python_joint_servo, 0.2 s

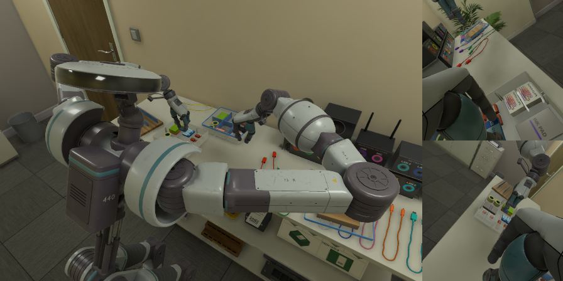R joints 119 65 -89 123 113 -60 -37, 550 -157 205, 1 0 -100, 0 100 0, 2, tips 21 42 153, 24 74 155, 9 54 93. L joints 136 66 -124 115 124 -46 -61, 583 237 94, 1 -2 -100, -1 100 -2, 12, tips 21 -35 153, 24 -79 155, 9 -55 79. Torso joints 427. Base. Camera -226 -562 943, 61 46 -65, 57 -82 -5
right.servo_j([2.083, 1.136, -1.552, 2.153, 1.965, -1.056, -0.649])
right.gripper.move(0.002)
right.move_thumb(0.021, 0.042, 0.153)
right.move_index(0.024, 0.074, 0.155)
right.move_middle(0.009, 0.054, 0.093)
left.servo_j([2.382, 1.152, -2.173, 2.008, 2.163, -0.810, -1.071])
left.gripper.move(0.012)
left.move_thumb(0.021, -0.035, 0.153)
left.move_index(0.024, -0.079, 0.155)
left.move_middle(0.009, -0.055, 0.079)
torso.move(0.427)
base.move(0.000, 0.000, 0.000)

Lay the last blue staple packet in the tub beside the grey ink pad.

right.servo_j([2.080, 1.135, -1.554, 2.152, 1.964, -1.055, -0.650])
right.move_thumb(0.021, 0.041, 0.153)
left.servo_j([2.360, 1.162, -2.156, 2.007, 2.151, -0.826, -1.068])
left.gripper.move(0.000)
left.move_thumb(0.022, -0.045, 0.151)
left.move_index(0.025, -0.069, 0.152)
torso.move(0.428)
